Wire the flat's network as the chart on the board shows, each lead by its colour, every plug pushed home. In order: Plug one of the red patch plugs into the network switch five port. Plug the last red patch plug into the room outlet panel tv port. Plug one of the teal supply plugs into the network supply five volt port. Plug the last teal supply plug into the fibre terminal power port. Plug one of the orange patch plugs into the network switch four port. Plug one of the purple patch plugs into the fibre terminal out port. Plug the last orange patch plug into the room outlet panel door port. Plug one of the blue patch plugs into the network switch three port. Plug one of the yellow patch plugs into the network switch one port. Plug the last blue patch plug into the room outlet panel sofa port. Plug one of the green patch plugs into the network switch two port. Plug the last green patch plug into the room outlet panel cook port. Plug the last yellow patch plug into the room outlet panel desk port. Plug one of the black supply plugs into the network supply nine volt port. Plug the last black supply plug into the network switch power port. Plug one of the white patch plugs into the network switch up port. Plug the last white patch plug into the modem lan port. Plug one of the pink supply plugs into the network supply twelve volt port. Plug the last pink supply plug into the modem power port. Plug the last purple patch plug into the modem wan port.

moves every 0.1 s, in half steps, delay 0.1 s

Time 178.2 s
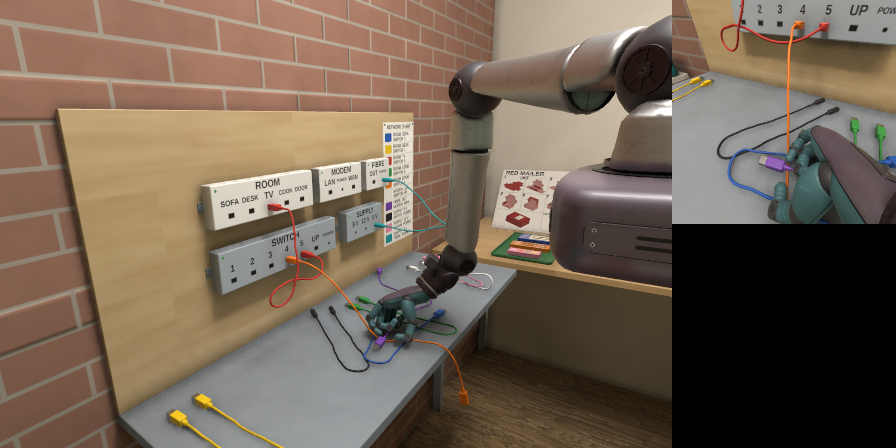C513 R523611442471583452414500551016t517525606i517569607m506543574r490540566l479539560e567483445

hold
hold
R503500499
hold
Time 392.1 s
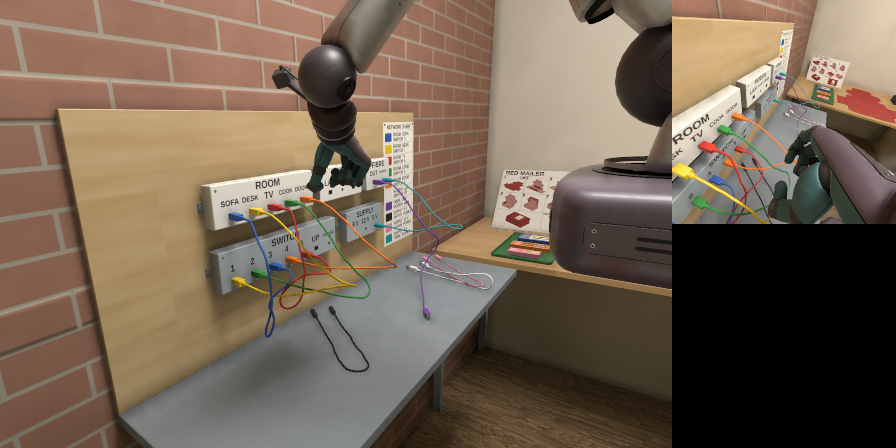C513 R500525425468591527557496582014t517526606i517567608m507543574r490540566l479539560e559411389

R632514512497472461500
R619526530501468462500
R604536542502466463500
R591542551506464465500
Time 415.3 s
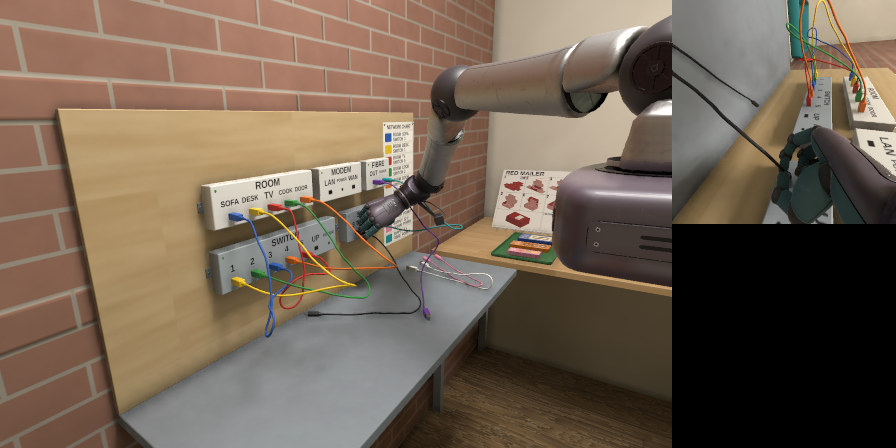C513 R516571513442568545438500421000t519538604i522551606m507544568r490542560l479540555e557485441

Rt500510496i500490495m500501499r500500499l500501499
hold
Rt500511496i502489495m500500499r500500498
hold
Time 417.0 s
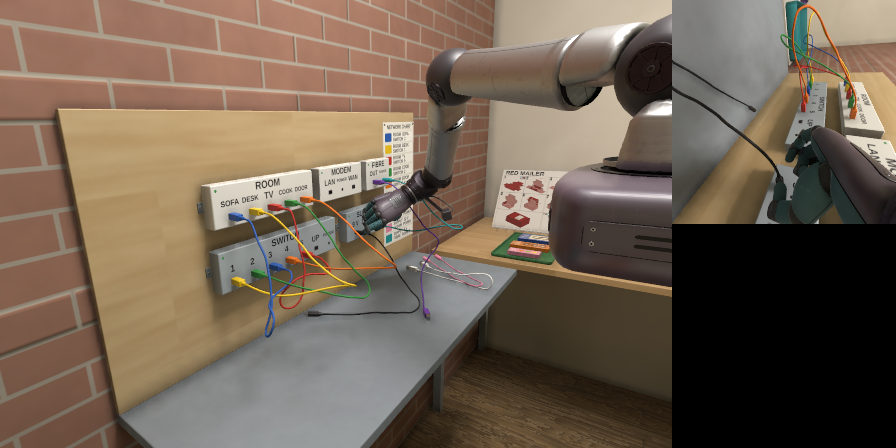C513 R522566507442567546438500421017t517525607i517569608m507543574r490540566l478539559e553472438

R509512377500480500500
R491536378500474500500
R474562389500468500500
R458580408500466500500
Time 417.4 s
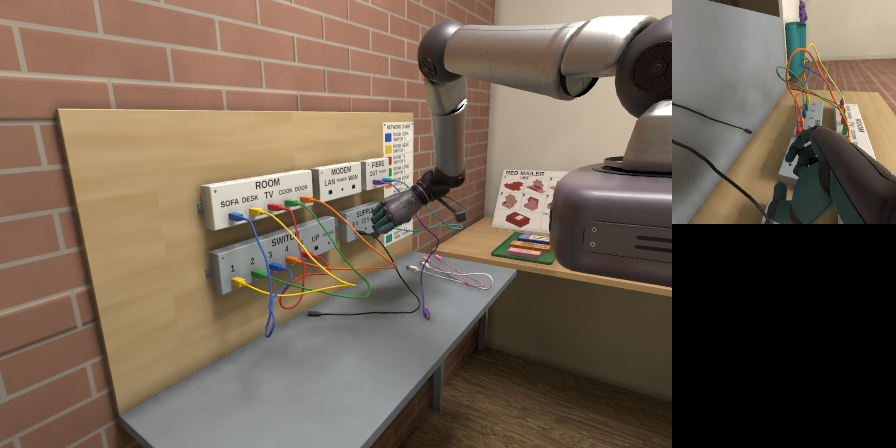C513 R523567489438567540446501416017t517525607i517569608m507543574r490540566l478539560e548468434

R445594431498466499500
R433602450497466501500
R425602463499468502500
R418596476499470502500
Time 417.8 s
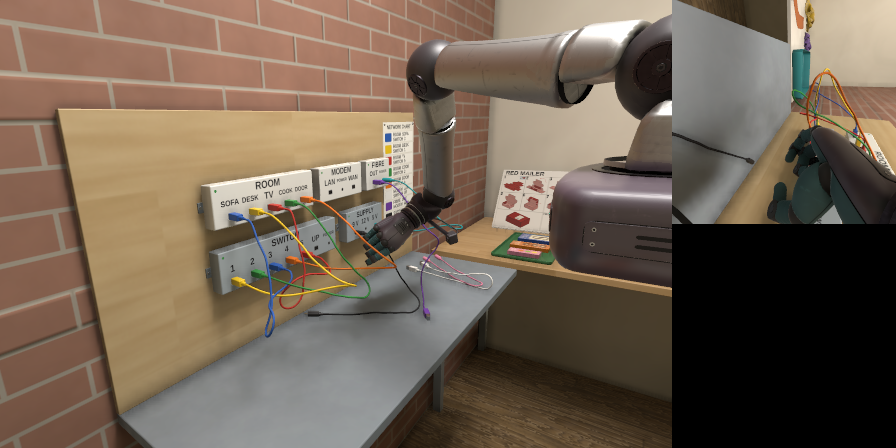C513 R514582478431567528463500407017t517525607i517569608m507543574r490540566l478539560e544481434

R417582484500474500500
R418568491500480500500
R422552495502486501500
R429542499
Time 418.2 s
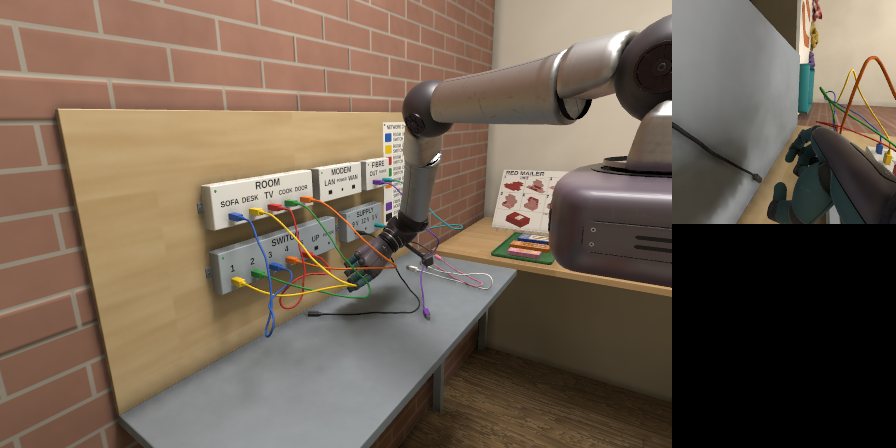C513 R501595475428567518476499403017t517525607i517569608m507543574r490540566l478539560e543496433

R439532501
R453524501
R470514501
hold
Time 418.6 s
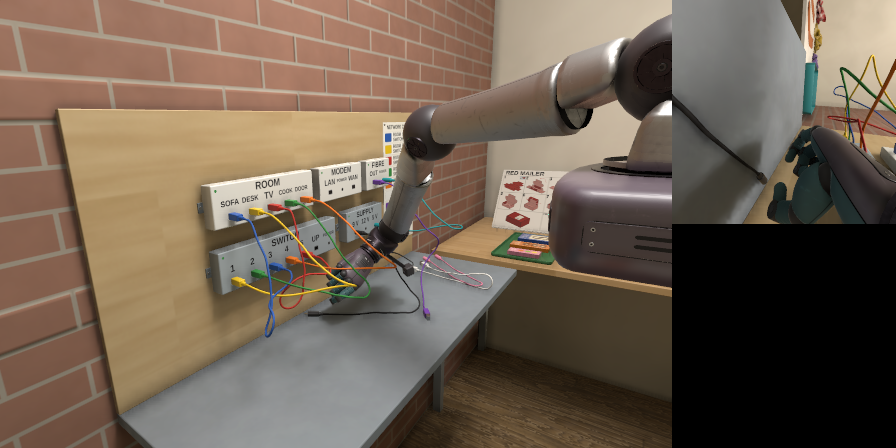C513 R492600475427567516478500402017t517525607i517569608m507543574r490540566l478539560e543504432

hold
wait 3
R501498498
R500498496 B500499500
R499498493 B500497500
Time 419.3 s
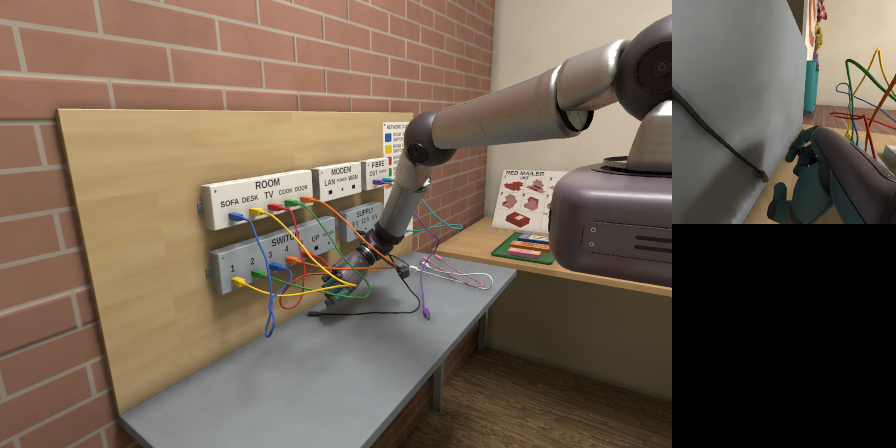C513 R490601476427567516478500402017t517525607i517569608m507543574r490540566l478539560e543504432

R497498492 B500496500
R495498491 B500496500
R495498488 B501495500
R492498485 B501494500
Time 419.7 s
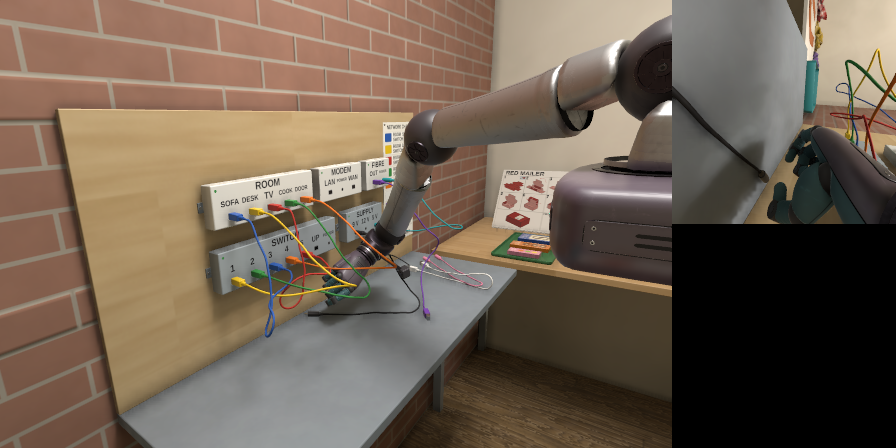C513 R491601476427567517478500402017t517525607i517569608m507543574r490540566l478539560e543503432

R492498485 B501493500
R491498482 B500493500
R490496480 B500492500
R488498479 B500491500
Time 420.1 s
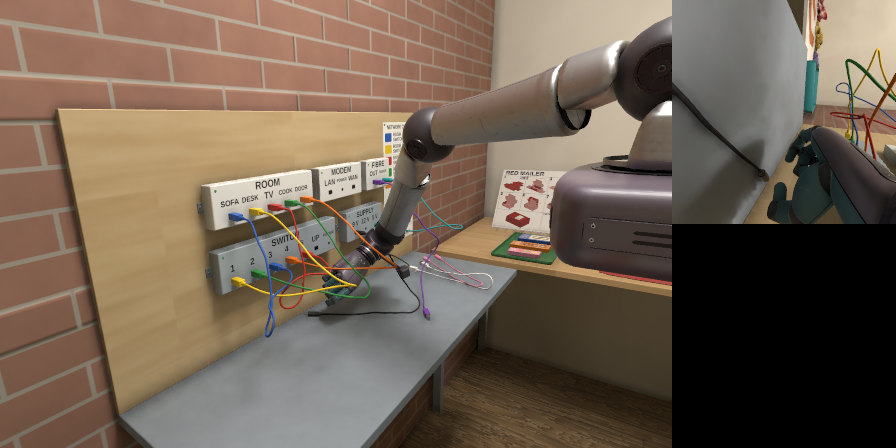C513 R491601476427567517478500402017t517525607i517569608m507543574r490540566l478539560e543502434

R487498476 B501490500
R486500475 B501489500
R484498474 B501488499
R484498474 B501488499
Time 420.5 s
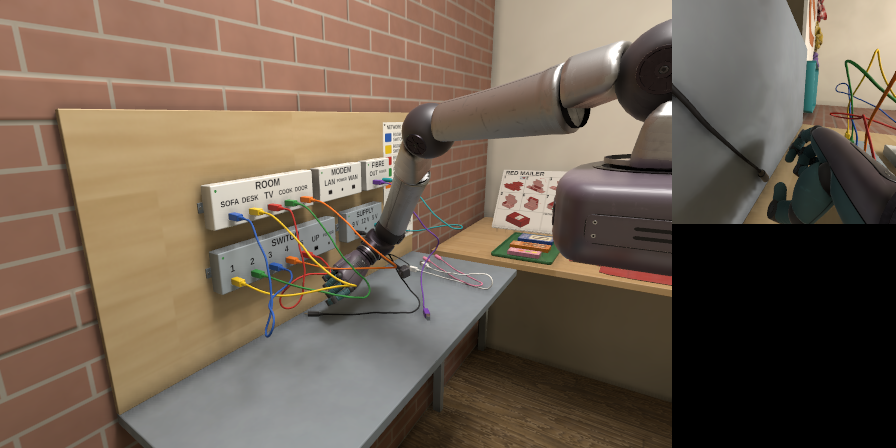C513 R491601476427567516478500402017t517525607i517569608m507543574r490540566l478539560e543500436

R483498472 B501488500
R482498469 B501487500
R481498466 B501486500
R481498466 B501485500
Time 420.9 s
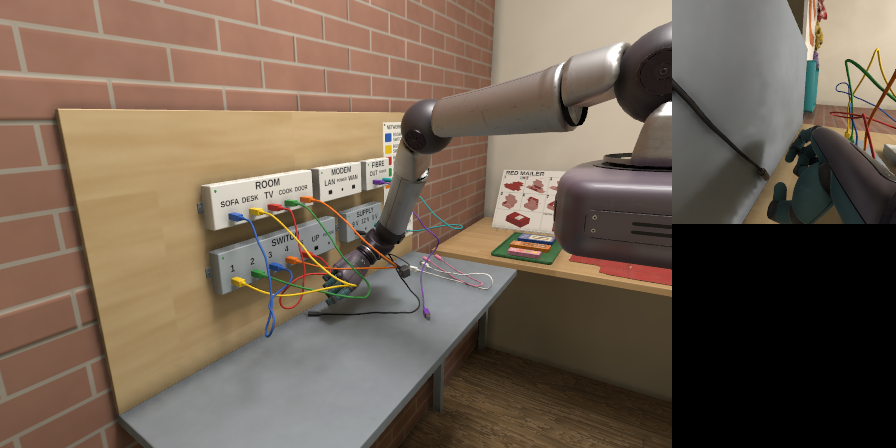C513 R491601477427567517478500403017t517525607i517569608m507543574r490540566l478539560e543498439

R479498465 B501485500
R479498465 B501485500
R478498463 B501484500
R476498462 B501484500
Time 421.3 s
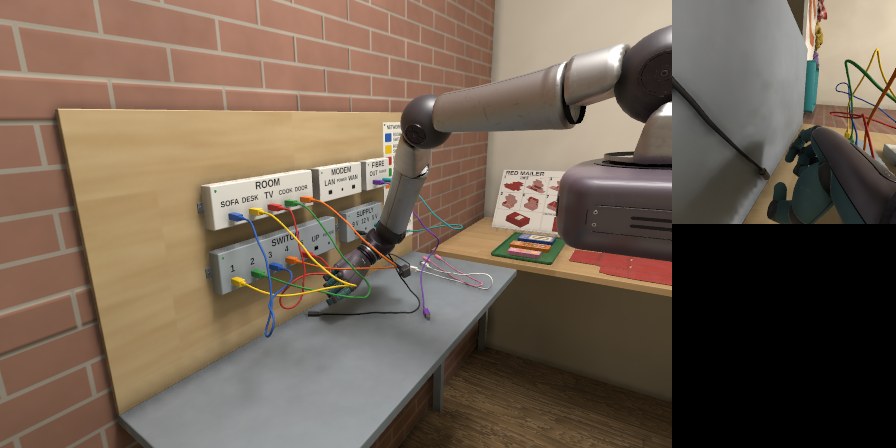C513 R491601477427567517478500402017t517525607i517569608m507543574r490540566l478539560e543496441

R476500462 B501484499
R475498461 B501483499
R475498459 B501482500
R475498459 B501482500
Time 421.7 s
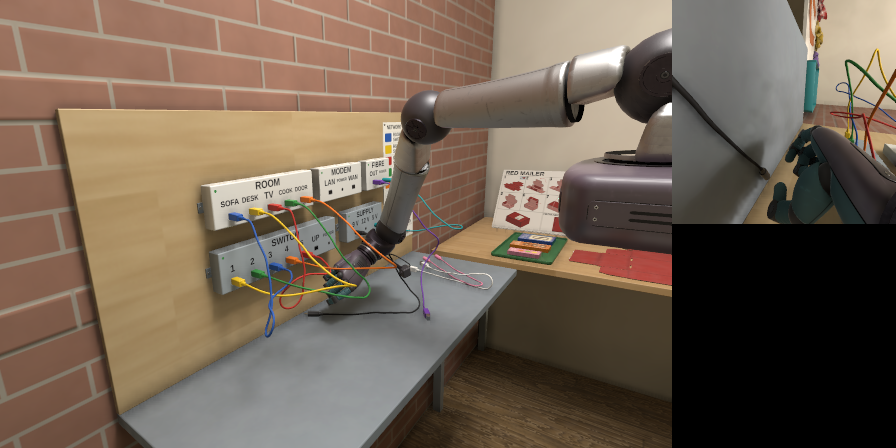C513 R491601477427567517478500403017t517525607i517569608m507543574r490540566l478539560e544494444

R477498460 B501483500
R475500459 B501483500
R474498458 B501483500
R474498458 B501482500
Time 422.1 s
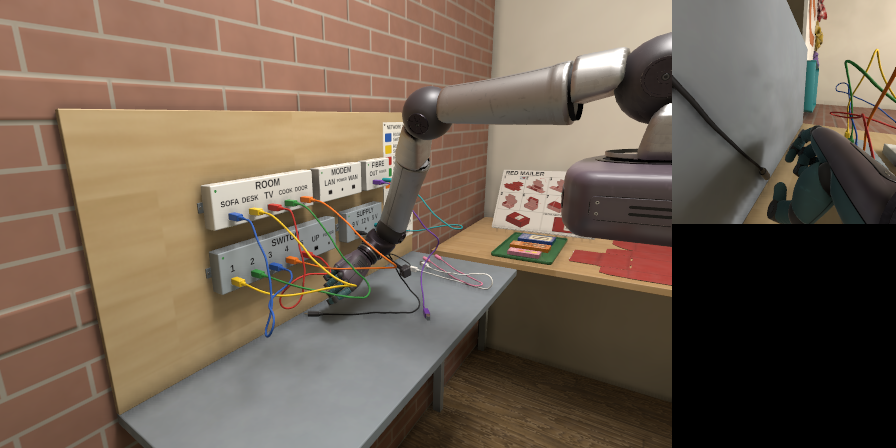C513 R491601477427567517478500403017t517525607i517569608m507543574r490540566l478539560e545492447

R474498458 B501482500
R475498459 B501482500
R475498459 B501482499
R475498459 B502482499
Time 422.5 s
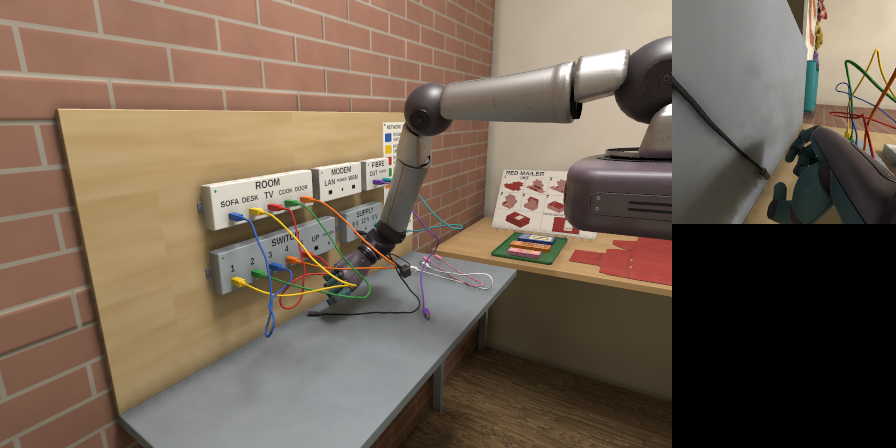C513 R491601477427567517478500403017t517525607i517569608m507543574r490540566l478539560e547490450

R475498459 B502483500
R474498461 B501483500
R474498461 B501483500
R477498460 B501483500
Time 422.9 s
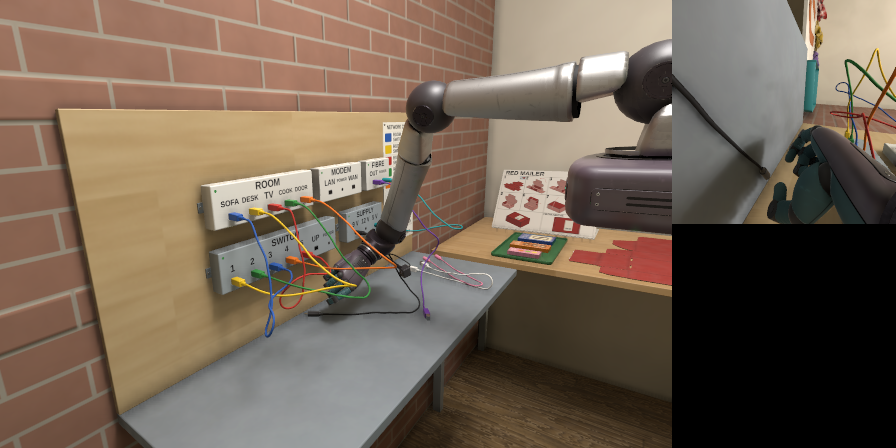C513 R491601477427567517478500403017t517525607i517569608m507543574r490540566l478539560e548489452

R478498463 B501484500
R477500464 B501485500
R477498464 B501485500
R479498465 B501485500
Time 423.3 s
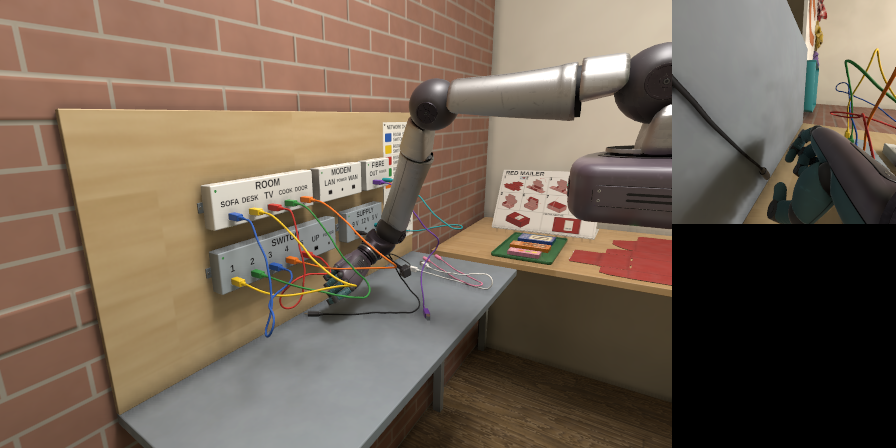C513 R491601477427567517478500403017t517525607i517569608m507543574r490540566l478539560e550488455

R481498466 B501485499
R483498467 B501486499
R482498469 B501487500
R483498470 B501488500
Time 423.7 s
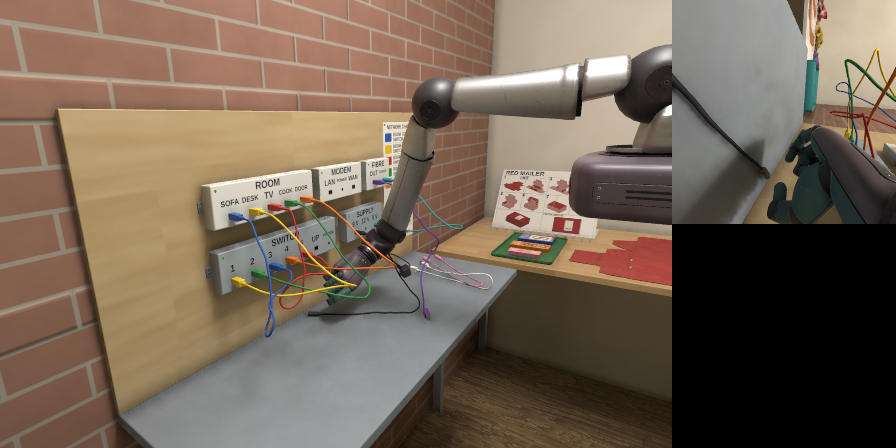C513 R491601477427567517477500403017t517525607i517569608m507543574r490540566l478539560e552487457

R483498472 B501488500
R484498474 B500489500
R485498475 B500490500
R487498476 B501490500
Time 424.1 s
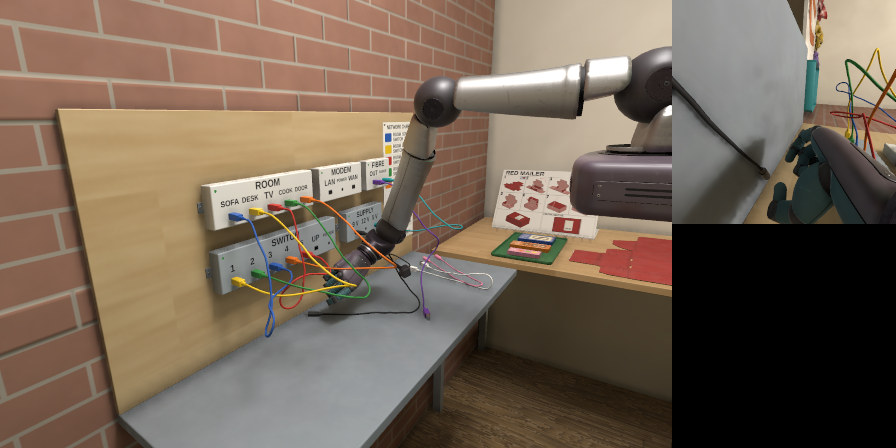C513 R491601477427567517477500403017t517525607i517569608m507543574r490540566l478539560e554487459

R487498476 B501491500
R489498481 B501492500
R490498484 B500493500
R492498485 B500493500
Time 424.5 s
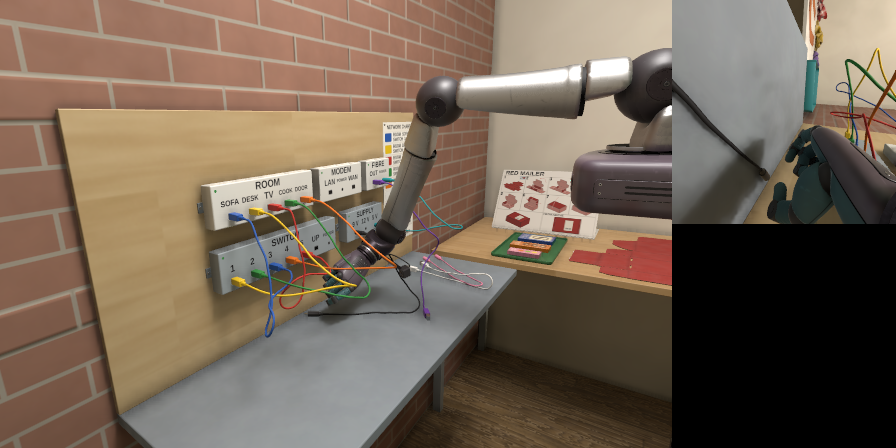C513 R491601477427567517477500403017t517525607i517569608m507543574r490540566l478539560e555487460

R494498486 B500494500
R494498488 B501495500
R496498489 B501496500
R495498491 B500497500
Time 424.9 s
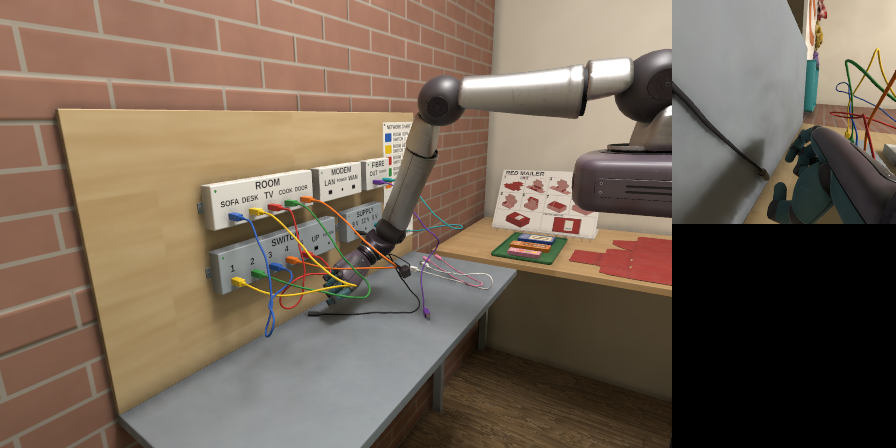C513 R491601476427567517477500403017t517525607i517569608m507543574r490540566l478539560e555486461

hold
R500498496 B500499500
hold
hold
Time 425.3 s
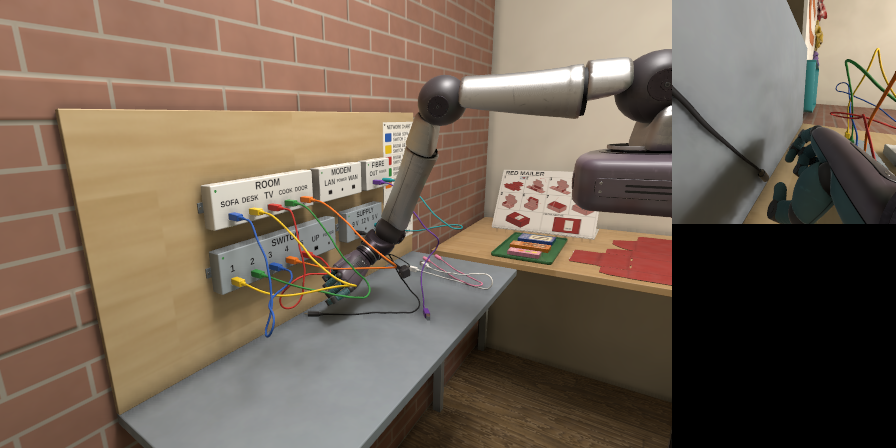C513 R491601476427567517477500403017t517525607i517569608m507543574r490540566l478539560e555486460

hold
hold
R487506500
R470514503
R454524504
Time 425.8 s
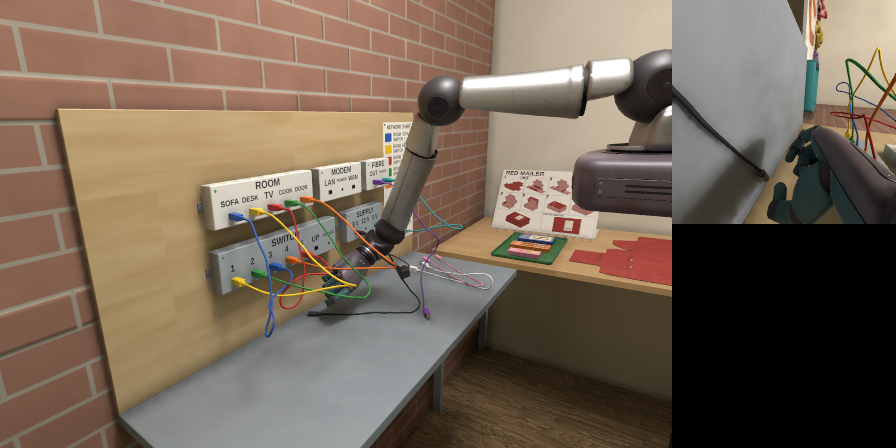C513 R490601476427567517477500403017t517525607i517569608m507543574r490540566l478539560e555488460

R447530503
R454536502
R468540502500500500500
R484538501
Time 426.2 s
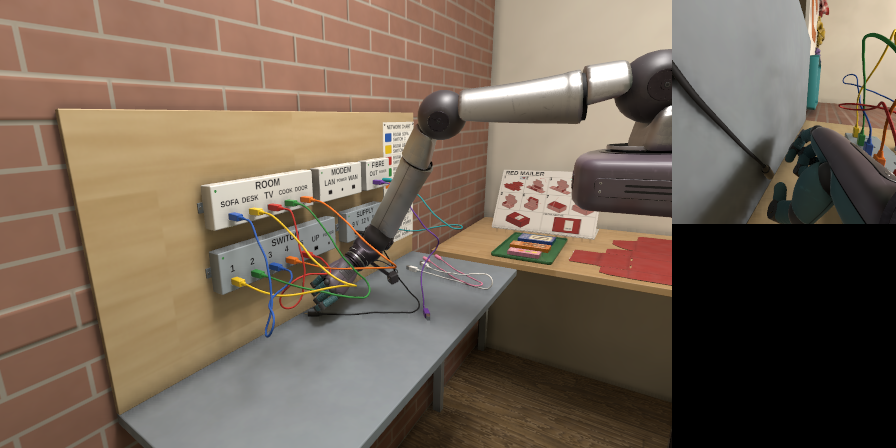C513 R482607477427567517478500403017t517525607i517569608m507543574r490540566l478539560e556497460

R495532502
R500520500
hold
hold
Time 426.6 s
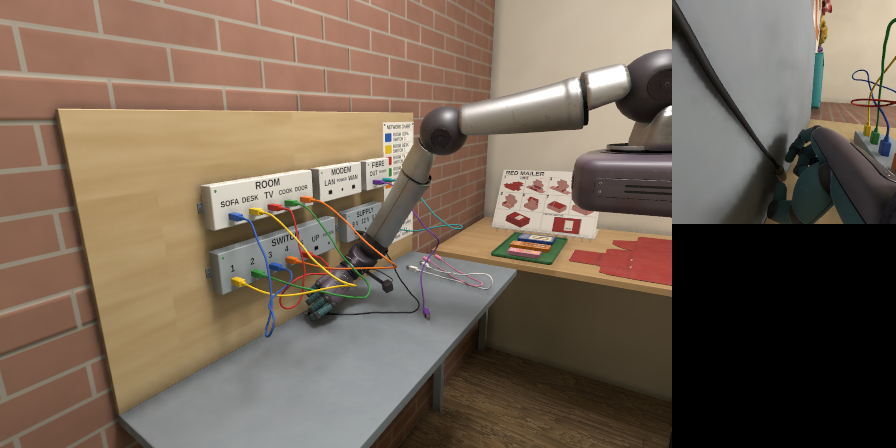C513 R480611477428567517478500403017t517525607i517569608m507543574r490540566l478539560e557502460

hold
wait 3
R504498502
R505498503
hold
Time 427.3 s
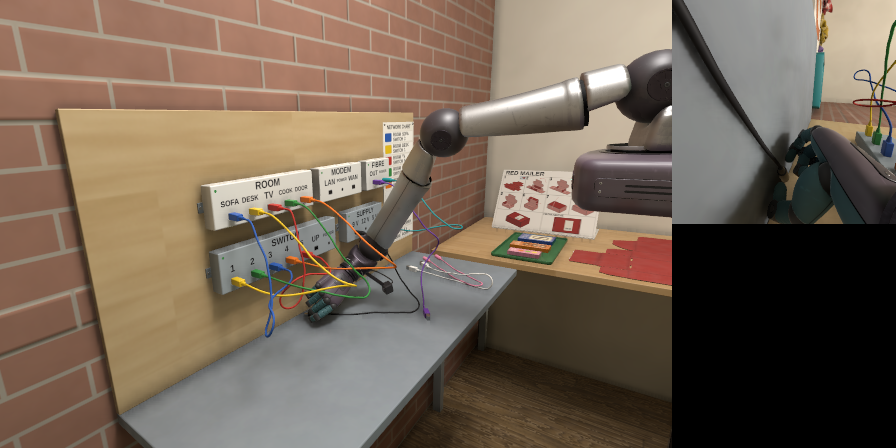C513 R480612477428567517478500403017t517525607i517569608m507543574r490540566l478539560e557502460

hold
hold
hold
Rt500505500i500495500
hold
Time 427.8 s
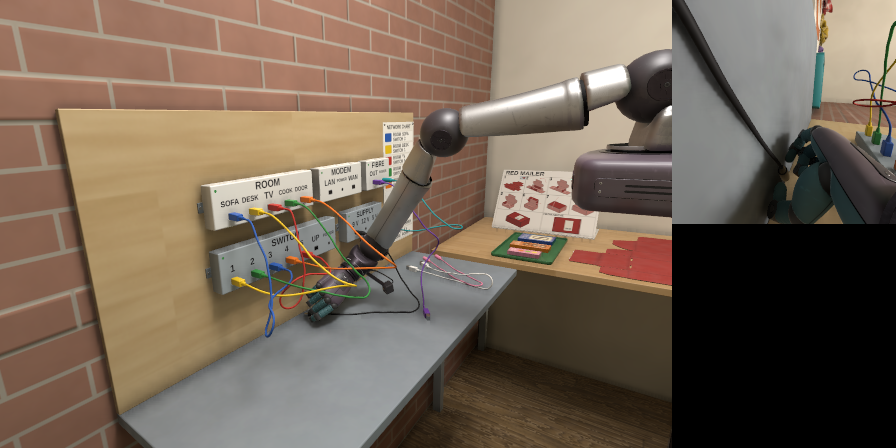C513 R480612477428567517478500403015t517525607i517568608m507543574r490540566l478539560e557502460

Ri500495500
Rt500502500i500495500
Ri500495500
Rt500502500i500495500
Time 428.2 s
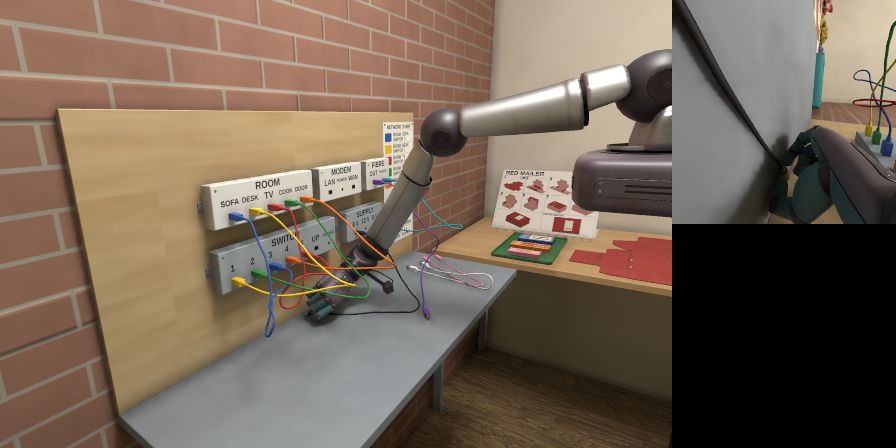C513 R480612477428567517478500403007t517530607i518561608m507543574r490540566l478539560e557502460

Rt500503500i500495500
Rt500504500i500495500
Rt500504500i500497500
Rt501505497i501494496m500500499r500500499l501500499
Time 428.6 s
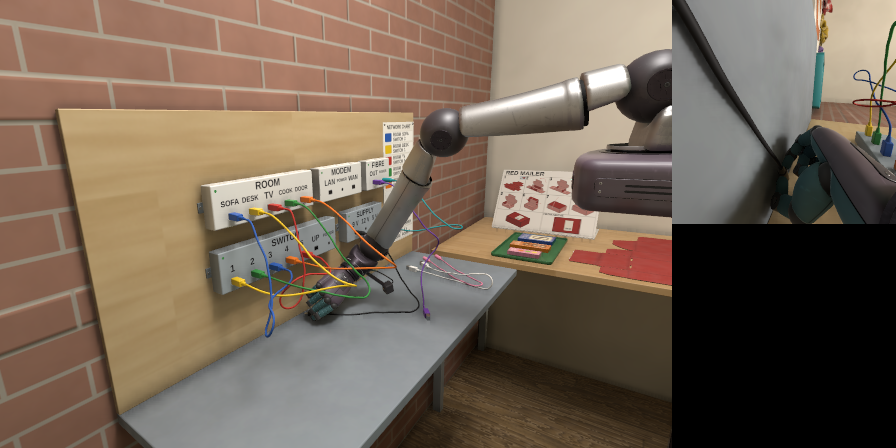C513 R480612477428567517478500403003t517533607i518558609m507543574r490540566l478539560e557502460

R502498501t502511493i503488492m500500497r500500497l501500497
Rt502516490i504484488
Rm500500497r500500497l501500497
Rt502516491i501482488m500500497r500500497
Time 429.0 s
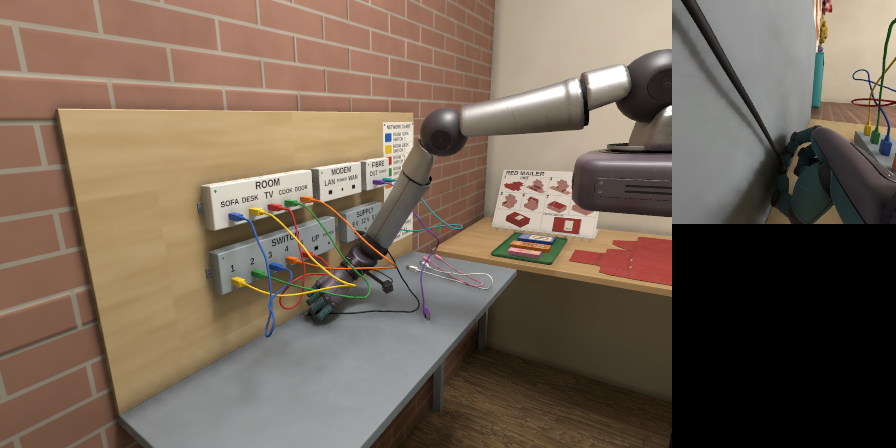C513 R480612477428567517478500403001t518534606i519557608m507543571r490540563l479539556e557502460

Rm500500497r500500497l500500498
Ri504482489m500500497r500500497l500500498
Rm500500497r500500497l500500498
hold
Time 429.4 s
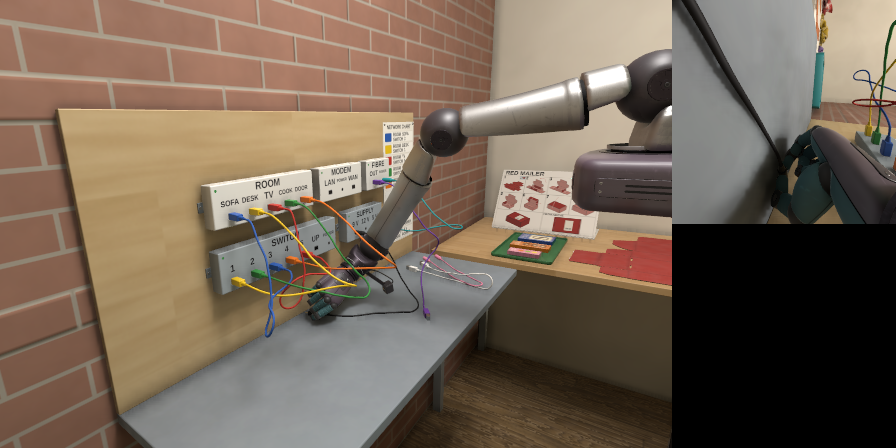C513 R480612477427567517478500403001t518534607i518557609m507543566r491540559l479540553e557502460

Rm500500497r499501498l500501498
R506488501
R512470499500502500500
R522456500500512500500t501517490i504483488m500501499r500502499l500501499
R535452497499526502500
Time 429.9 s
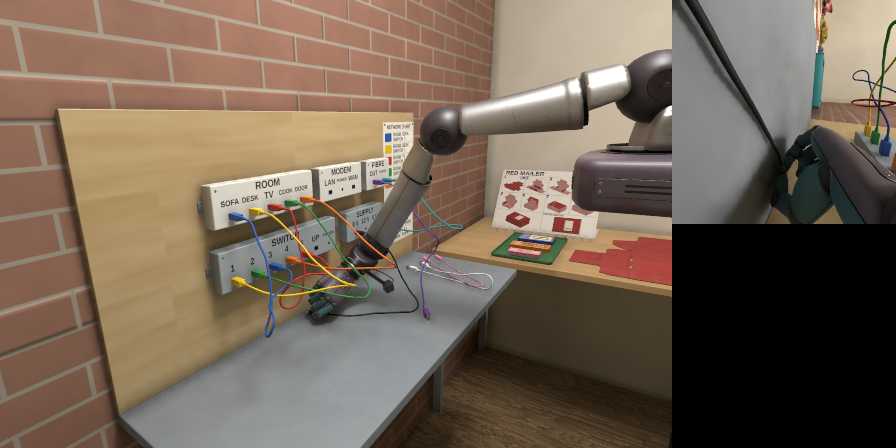C513 R481610477428567517477500403001t518534607i518557609m507543564r490541557l479541552e556498460

R545456495500540500500
R553462492500546500500
R557466492500550500500
R561466494500550500500
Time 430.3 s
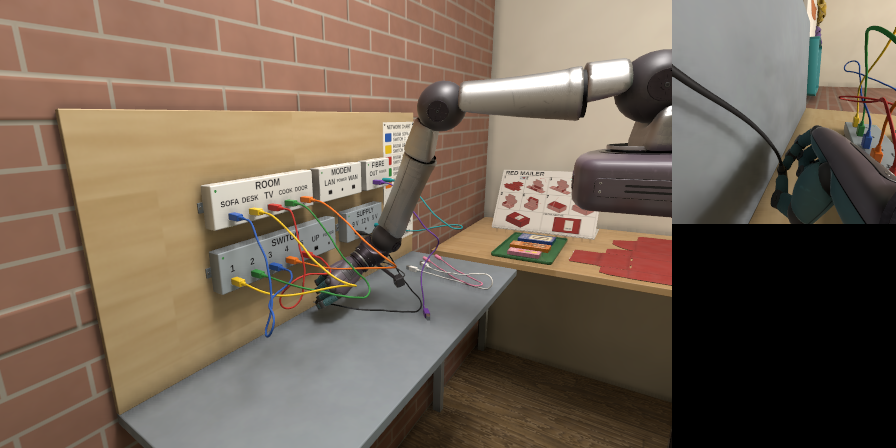C513 R487603477432567531458500409002t518534607i518557609m507544563r490542556l478541551e555484459

R568454497500542500500
R580434501501528498500
R580416505
R570404507
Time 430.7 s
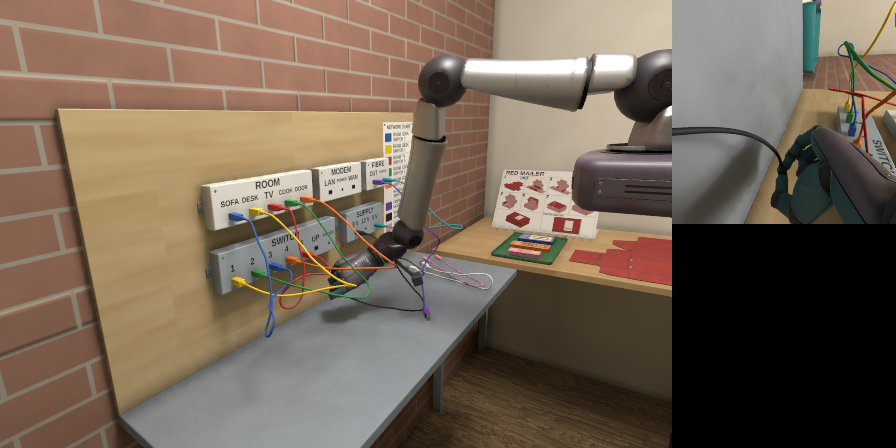C513 R498596477440567545440500420002t518534607i518557609m507544563r490542556l478541551e556471459

R553406510
R538412514
R521424517
R507434521
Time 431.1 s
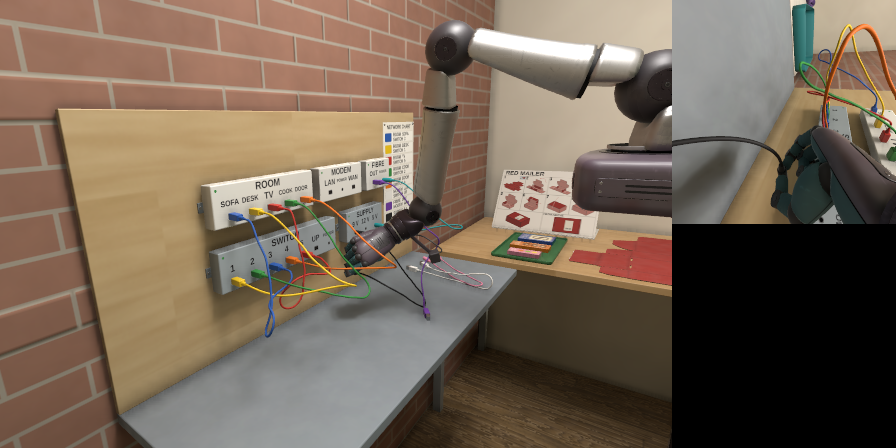C513 R506581479441567546439500421002t518534607i518557609m507544563r490542556l478541551e560458459

R492444525
R482456529
R473466529
R468476529
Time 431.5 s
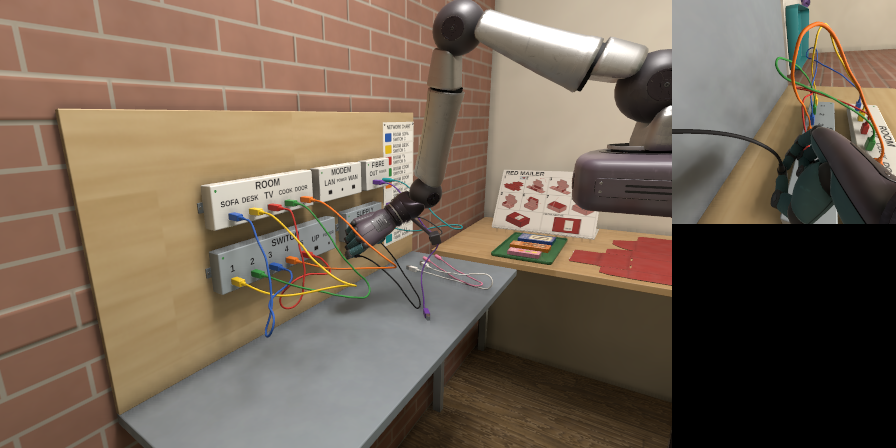C513 R505573482441567546439500421002t518534607i518557609m507544563r490542556l478541551e563452459

R467480526
R468484525
R475488519
R485492513
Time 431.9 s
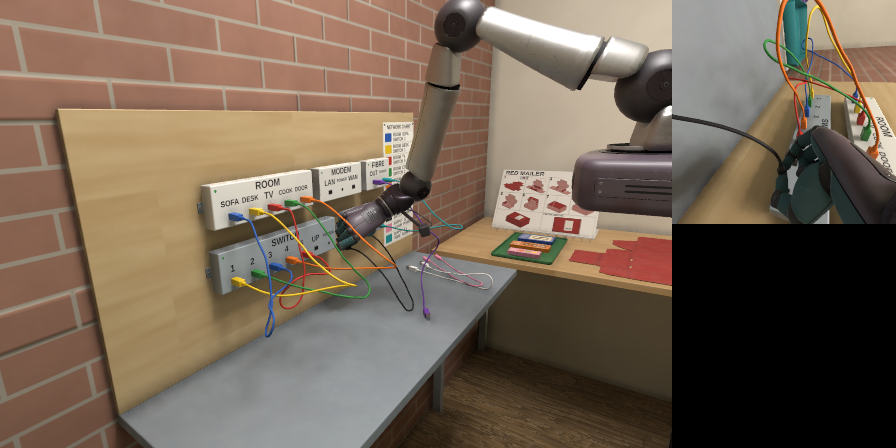C513 R499570486441567546439501421002t518534607i518557609m507544563r490542556l478541551e563451459

hold
hold
hold
Rt500516491m500501500r500501499
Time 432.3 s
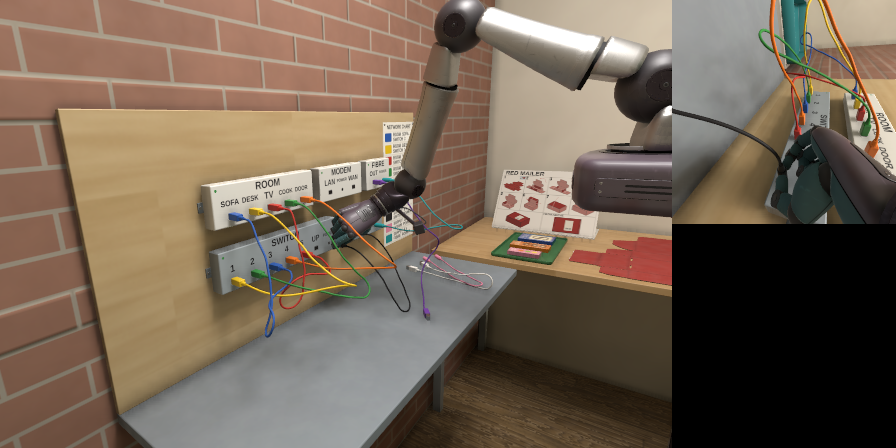C513 R498570488441567546439501421002t518534607i518557609m507544563r490542556l478541551e563452459

hold
R501500503499498502500
R495502506499492502500
R493502510500490500500
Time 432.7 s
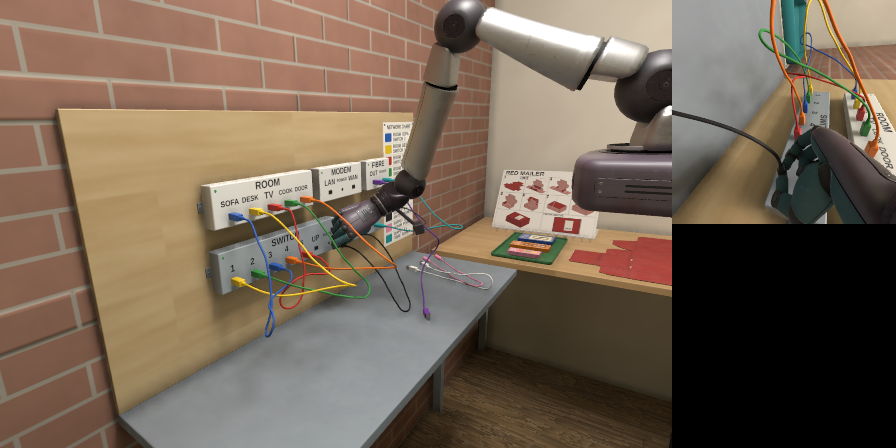C513 R497570488441567545440500420002t518534607i518557609m507545563r490543556l478541551e563452460

R490502511
R494502508
R495500506
R496500503
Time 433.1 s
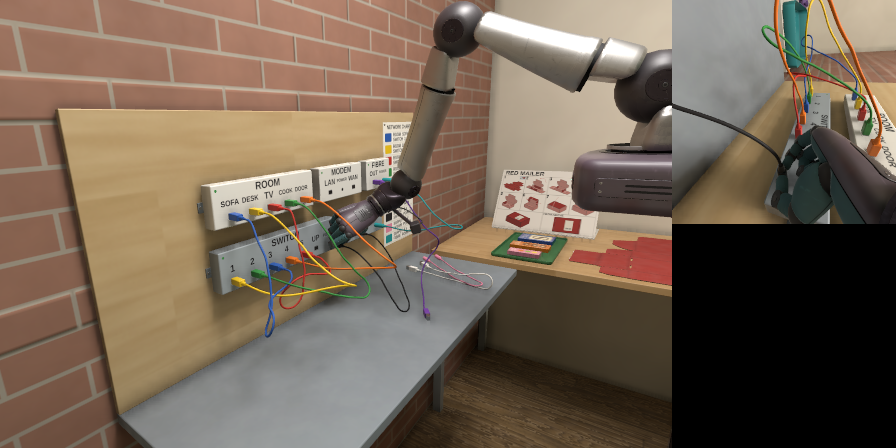C513 R496571489439567543443500418002t518534607i518557609m507545563r490543556l478541551e563454461

R498498504
hold
hold
hold
